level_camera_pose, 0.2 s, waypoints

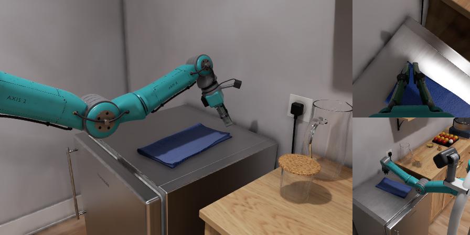R 190 417 1017, 48 88 1, -16 10 -98, 7. Camera 482, 0 37 93, 100 0 0
R548604504548588501484510402007

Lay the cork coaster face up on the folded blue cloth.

R548601495554584508479523405023
